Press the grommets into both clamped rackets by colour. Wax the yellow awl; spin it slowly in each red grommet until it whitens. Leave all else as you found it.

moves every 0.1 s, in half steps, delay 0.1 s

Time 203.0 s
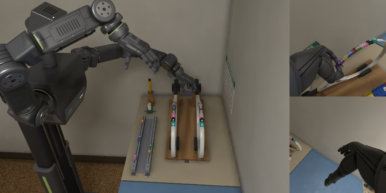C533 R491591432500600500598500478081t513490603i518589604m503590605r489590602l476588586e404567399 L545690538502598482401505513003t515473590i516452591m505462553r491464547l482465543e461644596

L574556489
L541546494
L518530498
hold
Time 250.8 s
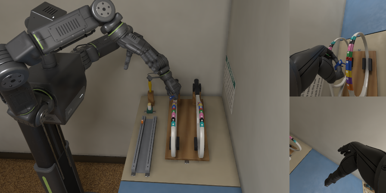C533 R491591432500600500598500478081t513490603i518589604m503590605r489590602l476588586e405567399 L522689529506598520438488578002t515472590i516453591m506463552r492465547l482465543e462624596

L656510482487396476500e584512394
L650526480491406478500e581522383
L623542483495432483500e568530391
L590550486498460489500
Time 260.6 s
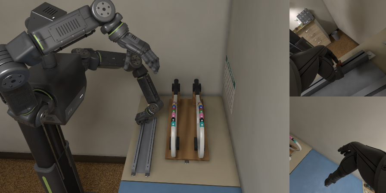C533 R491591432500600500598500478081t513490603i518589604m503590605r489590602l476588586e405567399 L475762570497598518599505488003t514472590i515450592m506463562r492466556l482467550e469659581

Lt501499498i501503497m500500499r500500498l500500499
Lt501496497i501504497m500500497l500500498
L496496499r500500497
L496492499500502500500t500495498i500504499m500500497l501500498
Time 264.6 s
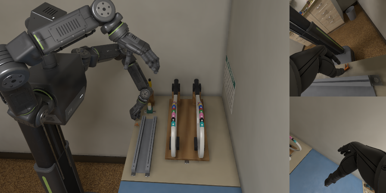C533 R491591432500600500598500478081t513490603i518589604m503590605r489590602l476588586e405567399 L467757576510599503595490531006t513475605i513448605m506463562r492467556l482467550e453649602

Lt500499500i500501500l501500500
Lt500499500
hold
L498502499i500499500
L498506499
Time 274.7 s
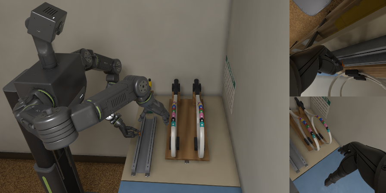C533 R495660449474596511594523524081t513490603i518589604m503590605r489590602l476588586e433605382 L470756541599507490511414550000t513466604i514453606m506463558r492466551l482466546e437673599

R408652566540476508500e485670465 Le502500501
R401632562541480504500e469660469
R398610556539484504500e454650475
R399592550538486501500e442634479
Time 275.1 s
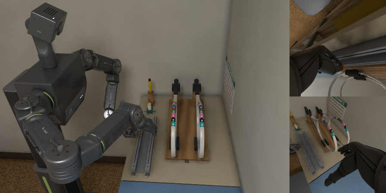C533 R481684460468591526589520540081t513490603i518589604m503590605r489590602l476588586e432631377 L470756541599507490511414550000t513466604i514453606m506463558r492466551l482466546e437673600

R402572545534490500500e436618483
R410558537530494500500e435598487
R418544532526496499500e439580492
R429532525523498500500e443564494
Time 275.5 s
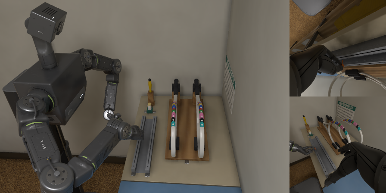C533 R468694467466586539587513548081t513490603i518589604m503590605r489590602l476588586e423651374 L470756541599507490511414550000t513466604i514453606m506463558r492466551l482466546e437673599

R442522519519500501500e449550494
R454514515515500499500e460536498
R469508510e473524499
R481504506
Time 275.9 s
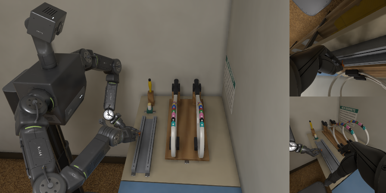C533 R458699471466581549587507549081t513490603i518589604m503590605r489590602l476588586e415660373 L470756541599507490511414550000t513466604i514453606m506463558r492466551l482466546e437673599

hold
hold
hold
R501504504
R504512508
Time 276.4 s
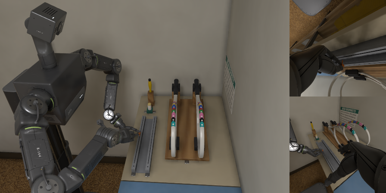C533 R456699471466580550587506549081t513490603i518589604m503590605r489590602l476588586e413662373 L470756541599507490511414550000t513466604i514453606m506463558r492466551l482466546e437673599

R508524518
R514534524
R519546535
R525558543
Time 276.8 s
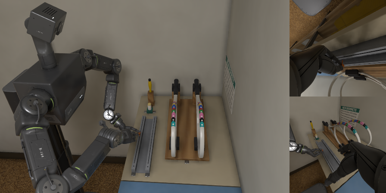C533 R458703474466580550587506550081t513490603i518589604m503590605r489590602l476588586e415664375 L470756541599507490511414550000t513466604i514453606m506463558r492466551l482466546e437673599

R528568551
R532574557
R536580560
R537584562
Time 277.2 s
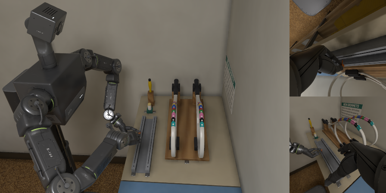C533 R463713482466580550586506550081t513490603i518589604m503590605r489590602l476588586e420671382 L470756541599507490511414550000t513466604i514453606m506463558r492466551l482466546e437673599

R538588565
R538588565
R539586563
R537584561
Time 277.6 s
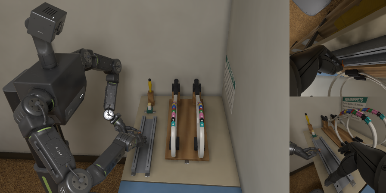C533 R469727492466580550586506550081t513490603i518589604m503590605r489590602l476588586e426679393 L470756541599507490511414550000t513466604i514453606m506463558r492466551l482466546e437673599

R537578556
R532572552
R528562545
R522552538
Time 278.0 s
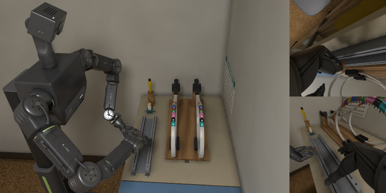C533 R475740501466580550586506550081t513490603i518589604m503590605r489590602l476588586e431684405 L470756541599507490511414550000t513466604i514453606m506463558r492466551l482466546e437673599

R518540528
R512528519
hold
hold
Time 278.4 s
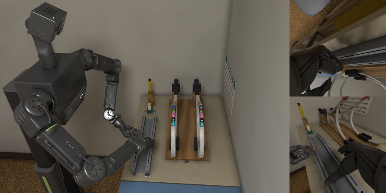C533 R478746506466580550587506550081t513490603i518589604m503590605r489590602l476588586e433687413 L470756541599507490511414550000t513466604i514453606m506463558r492466551l482466546e437673599

R500502500
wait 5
R497498497
hold
hold
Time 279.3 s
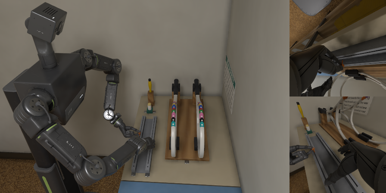C533 R479747506466580550587506550081t513490603i518589604m503590605r489590602l476588586e433687414 L470756541599507490511414550000t513466604i514453606m506463558r492466551l482466546e437673599

hold
L496502501
L494506500
L494510500
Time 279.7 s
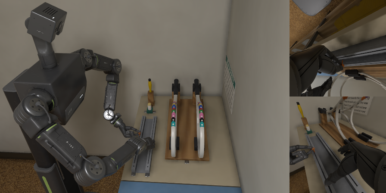C533 R479747506466580550587506549081t513490603i518589604m503590605r489590602l476588586e433687414 L470756541599507490511414550000t513466604i514453606m506463558r492466551l482466546e437673599

L496510499
L496506499
hold
hold
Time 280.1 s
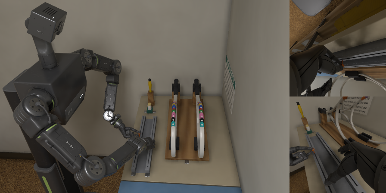C533 R479747506466580550587506549081t513490603i518589604m503590605r489590602l476588586e433687414 L470758541599507490511414550000t513466604i514453606m506463558r492466551l482466546e437674599

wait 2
L498500499
L498502499
L498504499
L499506497
L499506497
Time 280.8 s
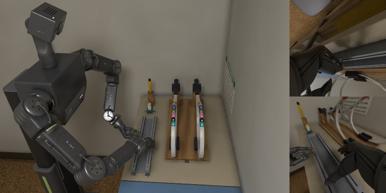C533 R479747506466580550587506549081t513490603i518589604m503590605r489590602l476588586e433687414 L469758541599507490511414550000t513466604i514453606m506463558r492466551l482466546e436674598

L497506497
L496508499
hold
L498504499
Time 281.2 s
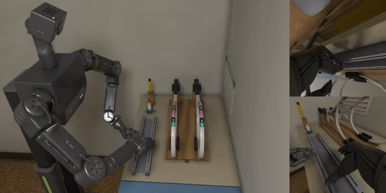C533 R479747506466580550587506549081t513490603i518589604m503590605r489590602l476588586e433687414 L469759541599507490511414550000t513466604i514453606m506463558r492466551l482466546e436675598

hold
L498500499
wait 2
Lt500497499i500502499
Lt500499500i500499500
Lt500501500
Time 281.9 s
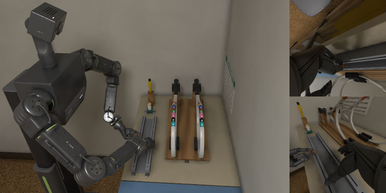C533 R479747506466580550587506549081t513490603i518589604m503590605r489590602l476588586e433687414 L469760541599507490511414550000t513467604i514454605m506463558r492466551l482466546e436675598

Lt500502500i500498500
Lt500502500i500497500
Lt501502499i500495500
Lt500503500i499493501
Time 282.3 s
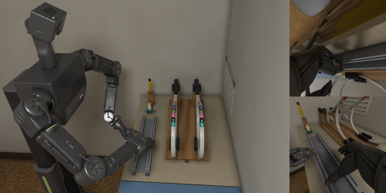C533 R479747506466580550587506550081t513490603i518589604m503590605r489590602l476588586e433687414 L469760541599507490511414550000t513469605i514454605m506463558r492466551l482466546e436675598

Li499492501
Li499491502
Li499491502
Li499490502
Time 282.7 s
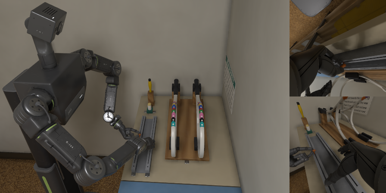C533 R479747506466580550587506550081t513490603i518589604m503590605r489590602l476588586e433687414 L469760541599507490511414550001t513472605i514453604m506463558r492466551l482466546e436675598

L499498497i499489502
L496498499i499488503
L492498499i499488503
L483496500i499488503
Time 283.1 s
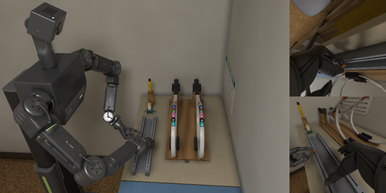C533 R479747506466580550587506549081t513490603i518589604m503590605r489590602l476588586e433687414 L469759541599507490511414550003t513472605i514451605m506463558r492466551l482466546e436675598

L474494501i499489502
L467482503
L467464503i499491501
L473444503i500500499m500500501r500500501l500500501
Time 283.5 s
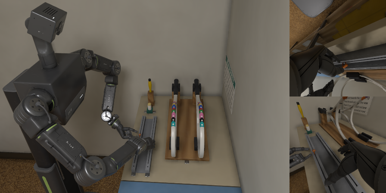C533 R479747506466580550587506549081t513490603i518589604m503590605r489590602l476588586e433687414 L466759542599507490511414550007t513472605i513442607m506463558r492466551l482466546e435675599

L481428499i500507499m500500502r500500502l500501502
L489430500i500508499m500501503l500501502
L496450499r500500502l500501502
Lm500500502
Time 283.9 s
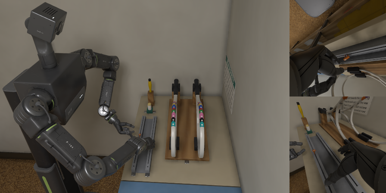C533 R479747506466580550587506550081t513490603i518589604m503590605r489590602l476588586e433687414 L463749542599507490511414550005t513473605i513445606m506464560r492466553l482467548e434669603

Lr500500502l500500501
Lm500499501l500500501
Lm500499501
hold
R497496497
R495490492
